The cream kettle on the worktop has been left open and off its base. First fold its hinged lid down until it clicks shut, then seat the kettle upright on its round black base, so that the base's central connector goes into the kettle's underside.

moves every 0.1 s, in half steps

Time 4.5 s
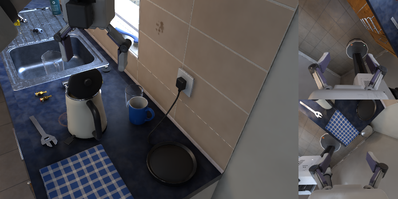C540 R480563353500600500598500479096e444542291 L304605425500600500598500479096e287541348

R496498499500500500492 L497500497
R492508510501504498500
R488524528503510497481
R481542546506518496500 L498498499
R477552558508522494486
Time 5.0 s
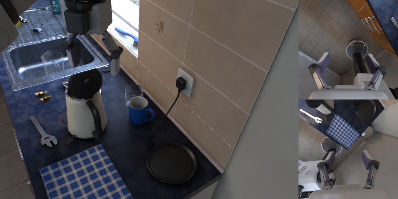C540 R478568358502600502596499472076e443542292 L304605425500600500598500479096e287541348

R474560567509526493500
R473564569510528491483
R470568566510530491500
R467570563512530491481
R466572560513532492500
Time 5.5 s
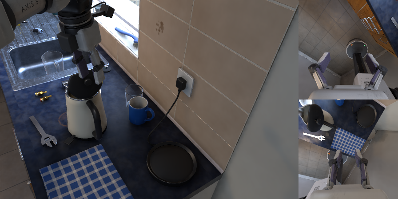C540 R471587378512599508584494446035e438541298 L304605425499600500598500479096e287541348

R465572557513532492482
R465574556512532491500
R463576555512532491485
R465574551512530491500 L496500499
R465568549512530491490
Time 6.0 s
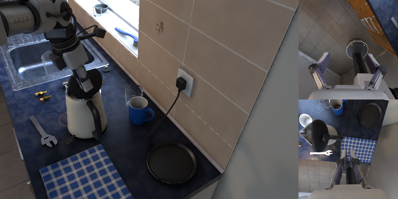C540 R462607392522597512565494424004e431541309 L303605425499600500598500479096e287541348

R470558542511526493500
R478546532508520494500
R484530520506512496500
R493512508504506499500
hold
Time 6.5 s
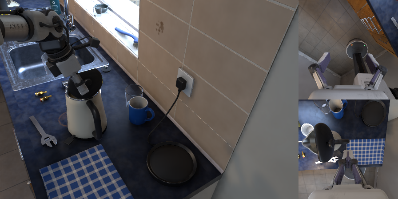C540 R458616399527595513554496416000e425543317 L303605425500600500598500479096e287541348

hold
hold
hold
hold
R497498497
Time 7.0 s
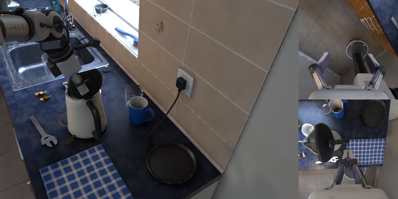C540 R458616399527595513554496416000e425543317 L303605425500600500598500479096e287541348

R498496495
hold
hold
hold
R481506523
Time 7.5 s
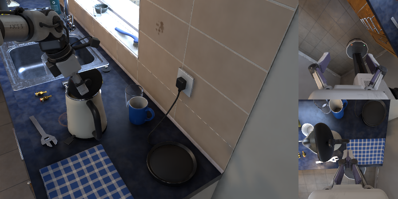C540 R458616399527595514554497416000e425542317 L303605425500600500598500479096e287541348

R467510545
R458510557
R458508557500502500500
R462508554
R465510551
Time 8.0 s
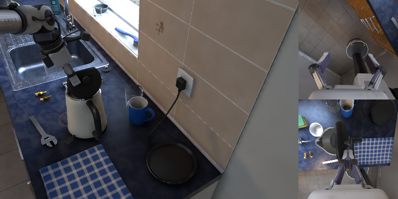C540 R449618412527595512553495416000e416548330 L303605425500600500598500479096e287541348

R465520549
R469530546
R473540541
R477546534
R483544524
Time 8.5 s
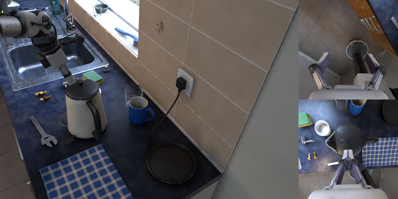C540 R441628425527595512553496416000e411556342 L303605425500600500598500479096e287541348

R488540515
R494534506
R495528502
R498516499
R499504497500500500497
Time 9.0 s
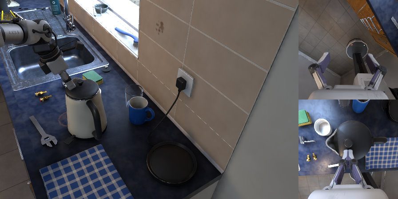C540 R440634427527595513554496416000e410559346 L303605425500600500598500479096e287541348

R498484487
R501464473500500500513
R512462443503500497500
R525480413505500493525
R534498400505500491500
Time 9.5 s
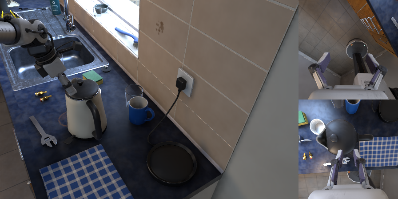C540 R443629414530594515554496416034e410550335 L303605425500600500598500479096e287541348

R538510401505500491518
R537528407507500487500
R533548418508500484500
R522568444509500480500
R513580469512500479500
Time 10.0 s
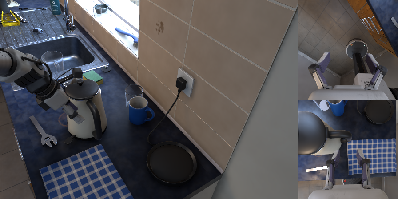C540 R451639395540589522554497416048e417543322 L303605425500600500598500479096e287541348

R505576487512500479500
R500560494510498484500
R499534496505500491500
R499512496501500496500
hold
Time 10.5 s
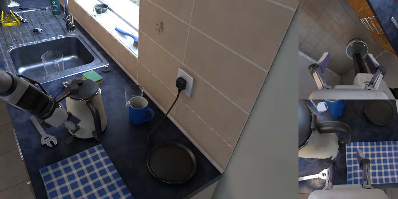C540 R452652394550582528554496416048e415546329 L303605425500600500598500479096e287541348

hold
hold
R514510507
R530522517
R541528523 L501498498
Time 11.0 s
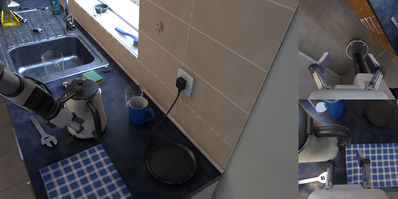C540 R456655396550582528554496416048e419549331 L303605425500600500598500479096e287541348

R541528523
R539528522
R537526522
R532520518
R525516513
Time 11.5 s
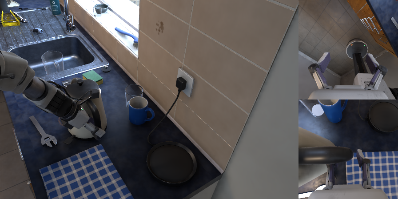C540 R465661402550582528554496416048e430556336 L303605425500600500598500479096e287541348

R513508507
hold
R499498497500498500500
R499498497500498500460
R499498497500500500460
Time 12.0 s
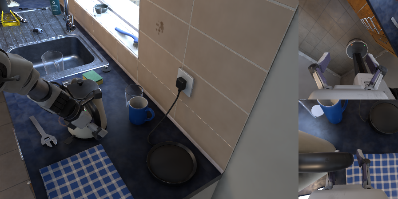C540 R467662403550582528554496416042e432558337 L303605425500600500598500479096e287541348

R498498499500500500460
R498498499500500500467
hold
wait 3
R500478494502502501500
R503454486500506500500
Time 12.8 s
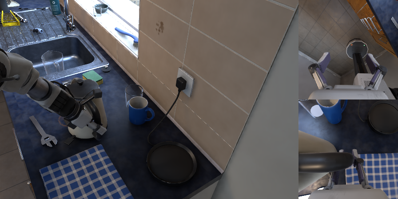C540 R467661402551582526554494416023e431557336 L304605425500600500598500479096e287541348

R504428482502512501500
R507414475508516503500
R517414459508522501500
R530432447506528500500
R544460437506536502500
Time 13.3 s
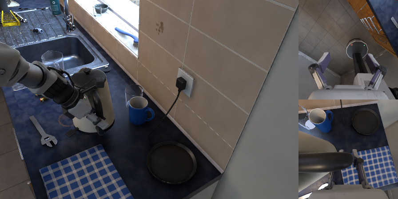C540 R471645394555582517540493408023e432549325 L303605425500600500598500479096e287541348

R552482432506540502500
R555492428506540500500
R552492425506540500500
R550490426506540500500
R551488429507542498500
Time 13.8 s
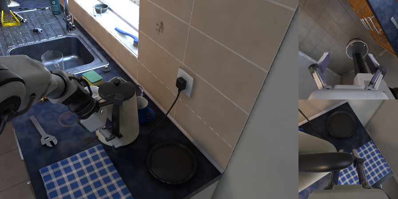C540 R487644374556582496502493400023e447552314 L304605425500600500598500479096e287541348

R555490437505542498500
R555492447505540498500
R557492459506540496500
R559490466506540496500
R556488473506540496500
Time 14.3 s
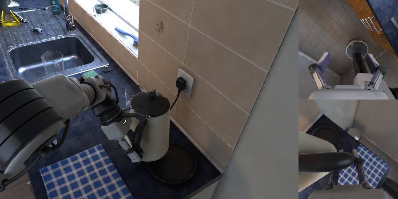C540 R501644363552582477470492405023e460559308 L304605425500600500598500479096e287541348

R554490479506538494500
R550496484506532494500
R543506488506526494500
R532516492505520493500
R521522495504514495500
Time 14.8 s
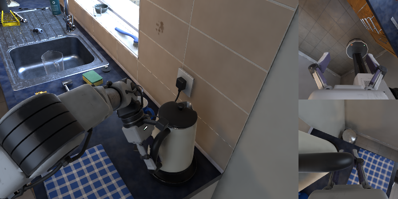C540 R514647359544582464445493417023e466567311 L304605425500600500598500479096e286541348

R510512497506506496500
hold
hold
R494490498506500494500
R496492501
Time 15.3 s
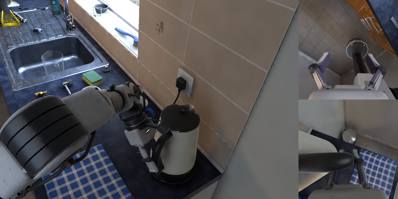C540 R515650359544582463443494418023e467569312 L304605425500600500598500479096e286541348

hold
R497492501508500496500
hold
hold
R494504500506500494500
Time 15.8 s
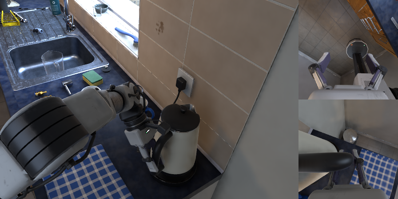C540 R515650359544582464443495418023e468569312 L304605425499600500598500479096e286541348

R495516502
R495520502506500496500
R497516503
R496512501
R496508501
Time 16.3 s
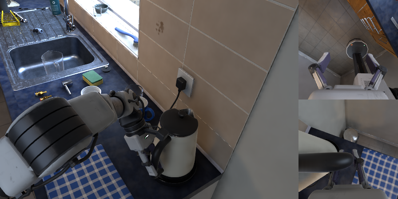C540 R515656360545582465443496418023e468571314 L304605425499600500598500479096e286541348

R496508501503500497500
R498506499
R498502499
hold
hold
R496492499505500498500
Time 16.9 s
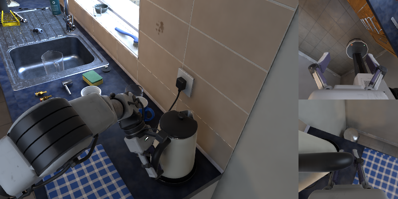C540 R515658360545582465443497418023e468573315 L304605425500600500598500479096e287541348

hold
hold
hold
R494492498
hold
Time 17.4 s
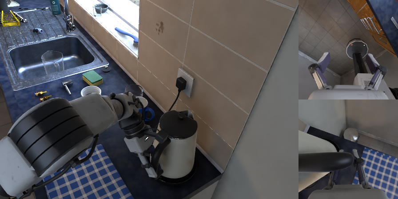C540 R515658360545582465443497418023e468572315 L304605425499600500598500479096e287541348

hold
hold
hold
R498496499500500500525
hold
R497498497
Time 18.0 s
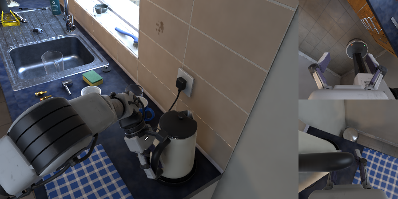C540 R515658360544582464443496418046e468573315 L303605425500600500598500479096e287541348

hold
R490492505500500500500
R474482518
R455464531
R440450538
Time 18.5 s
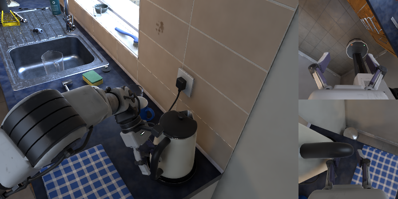C540 R511655364545582465443496418048e464570318 L304605425499600500598501479096e287541348

R434436536
R434424525
R438416514499500502529
R441414504
R449422501500500500540
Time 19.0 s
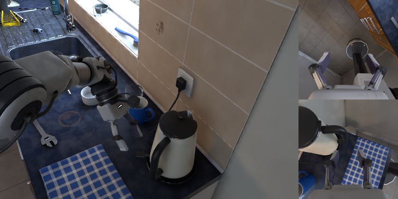C540 R495636370545582465443496418063e450557320 L304605425499600500598500479096e287541348

R458434500500500500533
R471454498
R485478499
R494492498
R499498497
